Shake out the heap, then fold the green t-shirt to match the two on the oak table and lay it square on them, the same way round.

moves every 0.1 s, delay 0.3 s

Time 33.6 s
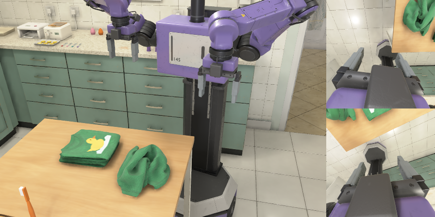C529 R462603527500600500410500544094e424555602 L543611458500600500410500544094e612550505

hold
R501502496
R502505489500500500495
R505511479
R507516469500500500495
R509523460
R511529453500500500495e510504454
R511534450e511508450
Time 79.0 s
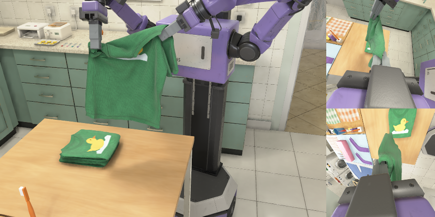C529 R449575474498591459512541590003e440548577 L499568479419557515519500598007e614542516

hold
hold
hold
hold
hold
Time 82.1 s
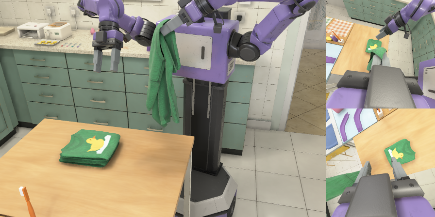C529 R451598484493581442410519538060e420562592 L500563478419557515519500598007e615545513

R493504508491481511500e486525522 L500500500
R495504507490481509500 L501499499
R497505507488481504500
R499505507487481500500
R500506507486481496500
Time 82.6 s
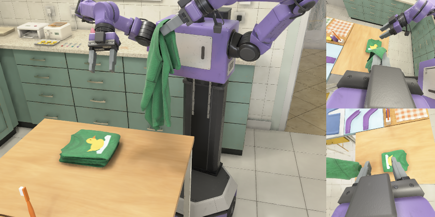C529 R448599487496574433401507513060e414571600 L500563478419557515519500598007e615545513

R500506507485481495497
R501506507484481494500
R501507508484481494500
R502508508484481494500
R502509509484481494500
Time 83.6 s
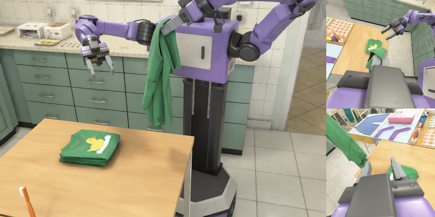C529 R448605493538543418408507461057e409593619 L500563477419557515519500598007e615545513

R503509508486484495500
R503506507488487496500
R503505505491490497500
R502502503494494498500
hold
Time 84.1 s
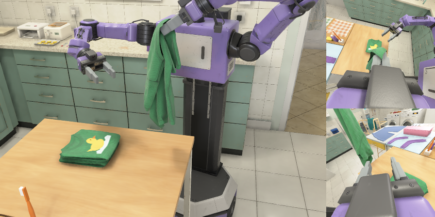C529 R449609496560524424421504439057e409598622 L500563477419557515519500598007e615545513

hold
hold
hold
hold
hold
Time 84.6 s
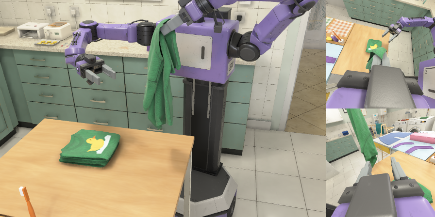C529 R450611498569514429428500431057e408600621 L500563477419557515519500598007e615545513

hold
hold
hold
hold
hold
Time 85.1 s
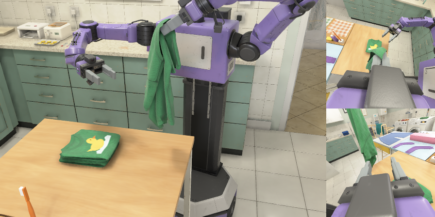C529 R450611498569514429428500430057e408600621 L500563477419557515519500598007e615545513

hold
hold
hold
hold
hold
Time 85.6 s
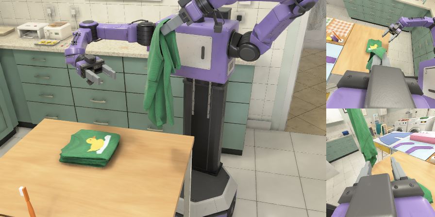C529 R450611498569514429428500430057e408600621 L500563477419557515519500598007e615545513

hold
hold
hold
L500500500500501499500
L500501501499502498500
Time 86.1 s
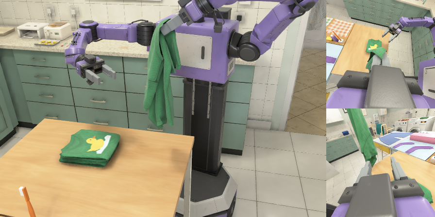C529 R450611498569514429428500430057e408600621 L500563477419557515519500598007e615545513

L500502501498503495500
L501503502496505492500
L501504502495508488500
L501504503493510485500
L501505503492511483500
L501505503492512481500
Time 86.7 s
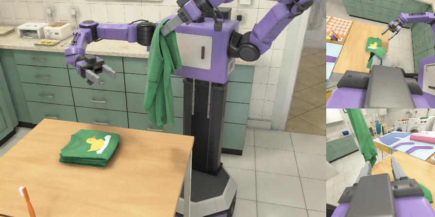C529 R450611498569514429428500430057e408600621 L500563477422561517521501598007e613544513

L501505503491513481500
L502505503491513480500
L502504503491513480500
L502503503491513480500
L502503503491513480500
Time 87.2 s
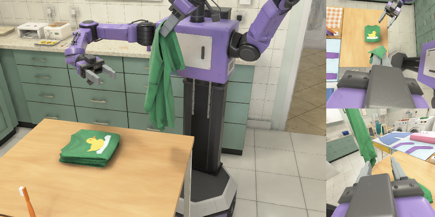C529 R450611498569514429428500431057e408600621 L501565478443580520538504592007e602541513

L502503503491513481500
L502502503491513482500
L502501503491515485500
L501501502490518488500
L500500503490520490500
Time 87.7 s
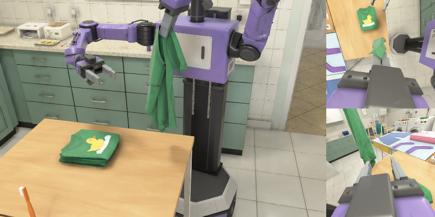C529 R450611498569514429428500431057e408600621 L502566479467593518553502585007e587540514

L500500503490521492500
L500499503490522492500
L500499503489522492500
L500498503489522492500
L499498503490521493500
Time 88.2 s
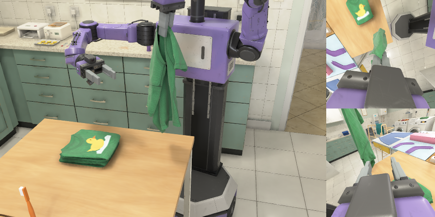C529 R450611498569514429428500430057e408600621 L502567481488599510573502568007e578540515

L499498502491520493500
L499498502492518494500
L500498501493514495500
L500498502495511497500
L500499501496507498500
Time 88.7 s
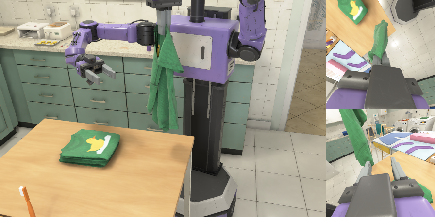C529 R450611498569514429428500430057e408600621 L502566482499600498590501544007e573540517

hold
hold
hold
hold
hold
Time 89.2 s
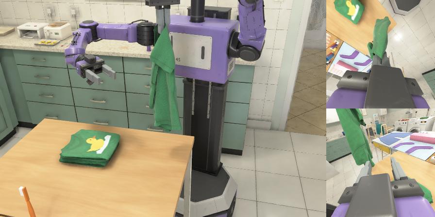C529 R450611498569514429428500430057e408600621 L502566482503600492595500533007e572539518

hold
hold
hold
hold
hold
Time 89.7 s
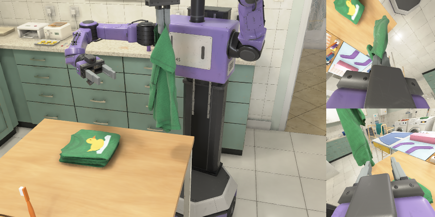C529 R450611498569514429428500430057e408600621 L501566482503600491595500533007e572539519

hold
hold
hold
hold
R502500499500499500500 L501499500500503500500
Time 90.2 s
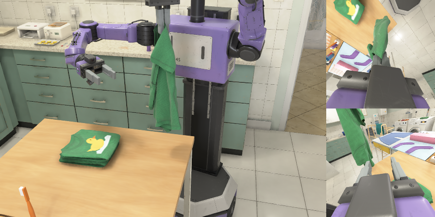C529 R450611498569514429428500430057e408600621 L501566482503600491595500533007e572539519

R503499498500497499497 L501499500501506500500
R506498497499495499500 L500500500501511500500
R507497496498493498500 L500500499501515500500
R509497494498491497500 L500500499501519500500
R511496493498490497500 L500500499501522500500
R512496493498489497500 L500500499501525500500
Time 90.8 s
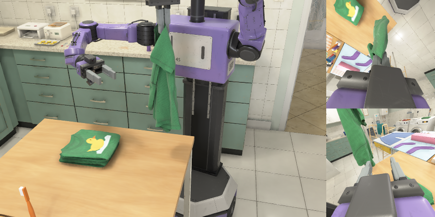C529 R451610497571513430430500429054e408600619 L502566482502600492596500528007e573539518

R513496494498489497500 L499500499501525500500
R513497494498488497500 L500499499501526500500
R513497495498488496500 L499500499501526500500e502508487
R513497495497488496500 L500500499501526500500
R513497495497488496497 L500500499501525500500
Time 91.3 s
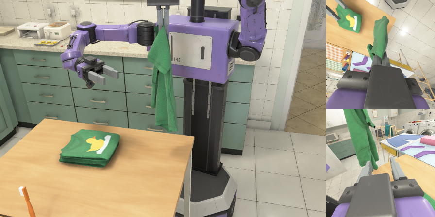C529 R455609495580509440440501420054e407600612 L501566481500600493600500499007e574541515

R513498495497489497500 L500500499501525500500
R514497495498489497500 L500500499501525500500
R514498496498489497500 L500500499501526500500
R514499496499489497500 L500499499501526499500
R514499497499489496500 L500500499501526499500
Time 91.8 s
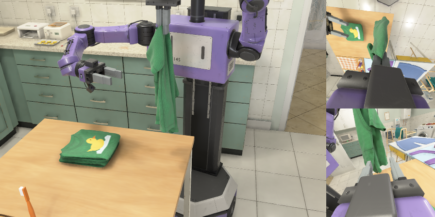C529 R460608493589503454454500411051e407601602 L501566481498600494594500465007e575544510

R514499497499490496500 L500499499501525499500
R514499497499490496500 L500500499501525499500
R514499497499490496500 L501500499500525499500
R514499497499490496500 L501500499500526499500
R514499498499491496497 L501500499500526499500
